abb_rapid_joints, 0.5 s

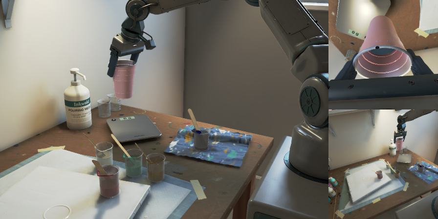R joints 47 51 61 81 124 -54 -149, 713 -136 262, 38 -5 -93, 15 99 1, 85. Torso joints 524. Camera 36 798 562, 45 -82 -36, -88 -48 0
MoveAbsJ [47.0,50.6,61.1,81.5,124.0,-54.1,-149.0], vmax, fine, tool0;
g_MoveTo 85.4;
Set_torso [523.7];

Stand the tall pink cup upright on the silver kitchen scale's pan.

MoveAbsJ [46.7,57.7,54.6,75.5,121.4,-50.2,-149.0], vmax, fine, tool0;
g_MoveTo 84.0;
